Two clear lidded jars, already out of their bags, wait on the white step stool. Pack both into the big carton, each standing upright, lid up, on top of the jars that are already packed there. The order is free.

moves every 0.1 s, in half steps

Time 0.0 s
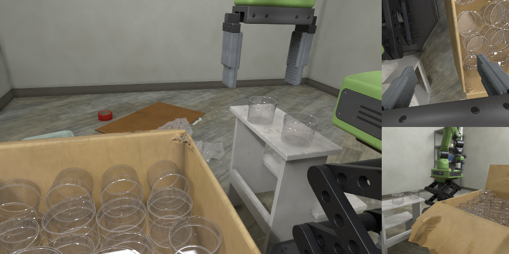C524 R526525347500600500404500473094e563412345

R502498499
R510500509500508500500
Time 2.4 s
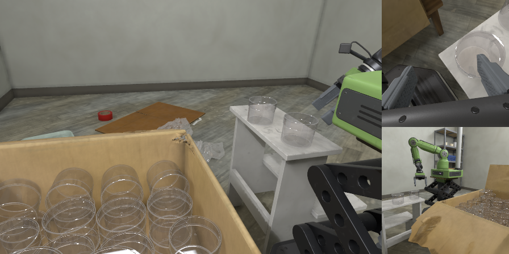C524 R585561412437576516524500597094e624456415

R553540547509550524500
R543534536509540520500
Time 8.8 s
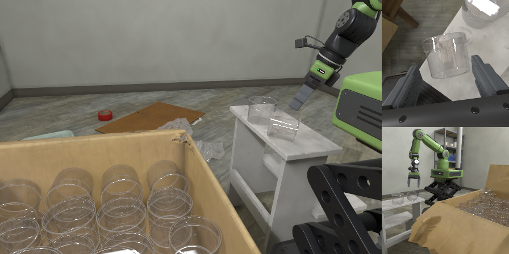C524 R575560431468593518549501587086e593444411

R486496507483500464500
R486498507483500464500
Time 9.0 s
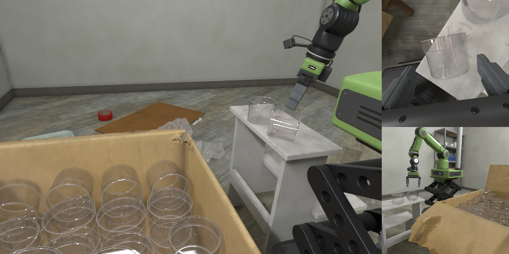C524 R573560432479597512549500587094e584442407

R488500507481500464500e427508475
R489502506481500464500
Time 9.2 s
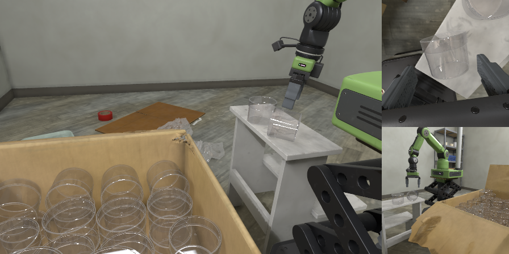C524 R572560433491600504549500587094e577442405

R488502507481498466500
R488500507483498466500
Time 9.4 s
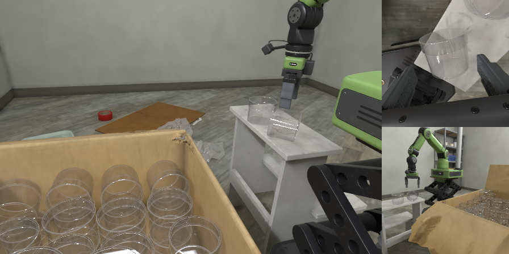C524 R571561433503600498549500587094e571444404

R488500507483500466500
R488502507481500466500
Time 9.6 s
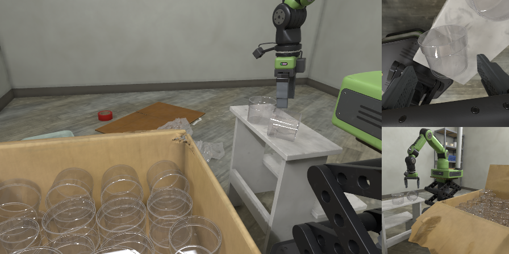C524 R569561434516598492549500587094e567448403

R488502507481500466500
R489502506481498466500
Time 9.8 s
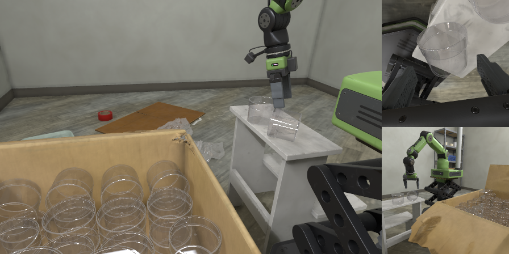C524 R568561435527595485549500587094e563454403

R487502505481498464500
R488502507481500464500
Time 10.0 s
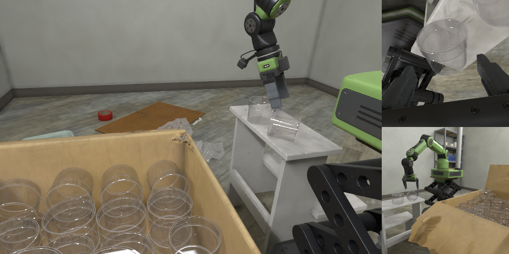C524 R566561436539590479548500588094e560461404

R488502509481500466500
R491502505484498468500
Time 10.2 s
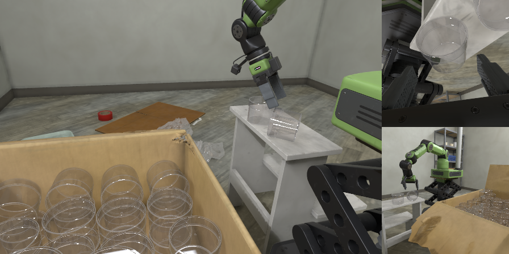C524 R565562437549583473548500588094e558471405

R496502499490498478500
R499500498495500491500
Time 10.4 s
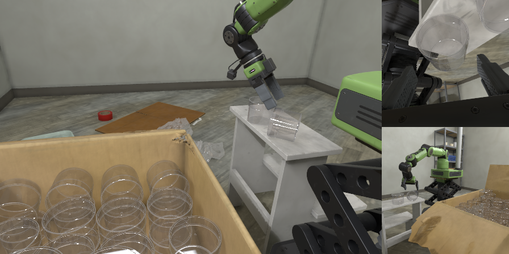C524 R564562437554579471548499588094e557480405

R504498499
hold
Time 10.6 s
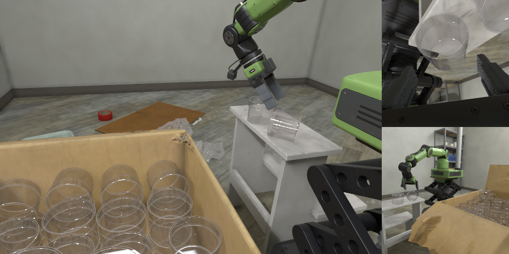C524 R564562437554578470548500588094e558482405

R504500499
R514514493
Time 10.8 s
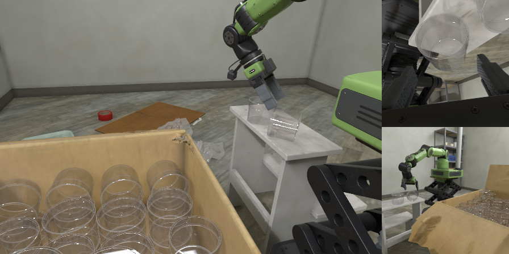C524 R564563437554579470548500588094e557482405

R527530486501498502500
R536542481
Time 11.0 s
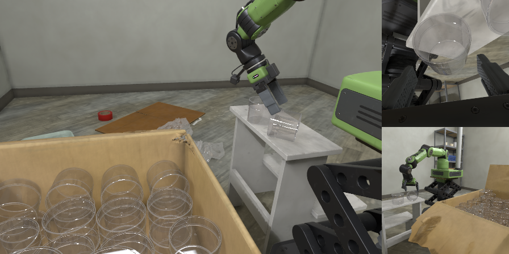C524 R568567435554579471548500588094e557481405

R537546480
R537546480
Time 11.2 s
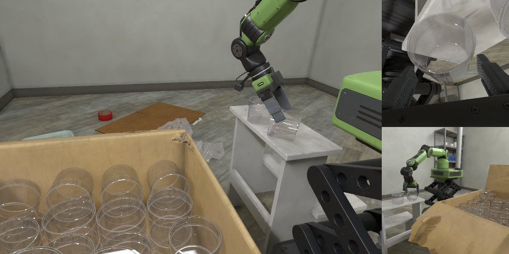C524 R571572433554579471548500588094e557482405

R532542484
R527534486
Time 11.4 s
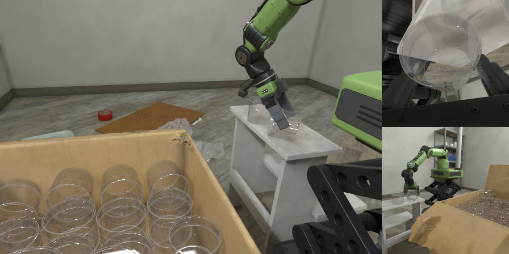C524 R574576432554579471548500588094e558483405

R519524489
R512510493
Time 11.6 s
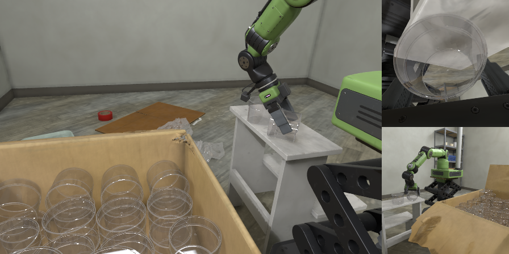C524 R576578431554579471547500588094e558484405

hold
R502498499
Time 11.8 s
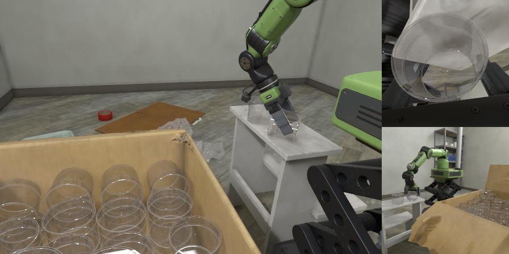C524 R576579431554579471547500588094e558484405

hold
R499498498500500500460
R502498499500500500460
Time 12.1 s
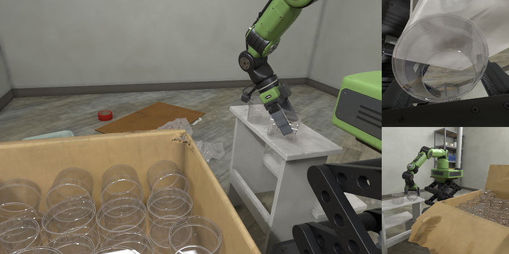C524 R576579431554579471547500588094e558485405

R502498499500500500460
hold
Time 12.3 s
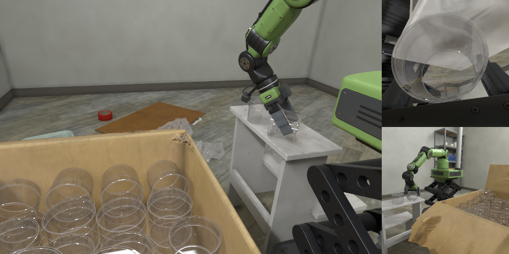C524 R576579431554579471548500588089e558485405

hold
R501498497500500500490
R502494499500500500490
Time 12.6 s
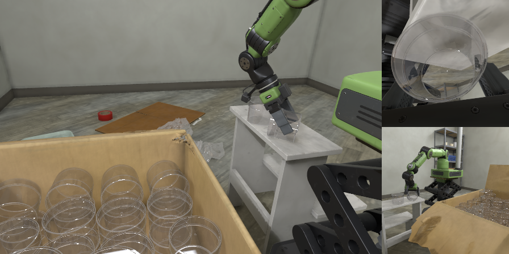C524 R576579431554579471548500588087e558485405

R502474499500500500490
R500452500501500502500
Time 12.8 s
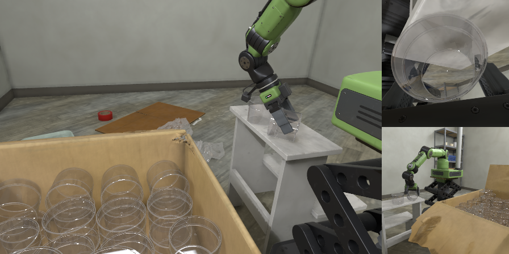C524 R576577431554579471548500588087e558483405

R498444501505500509500
R498450501509500518500
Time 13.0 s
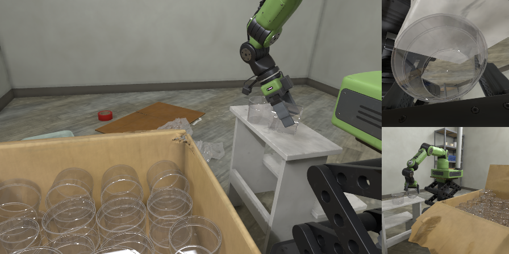C524 R576572431552580472547500588087e557476405

R496464501514500527500
R494476502518500532500
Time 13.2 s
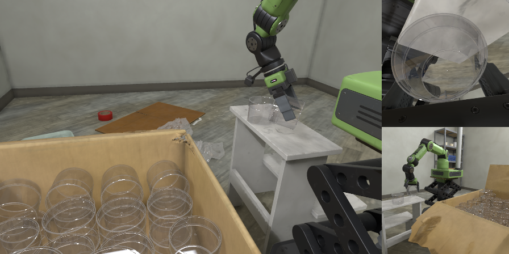C524 R576568431545586476547500588087e558467404

R494482502519500534500
R496482501517502536500
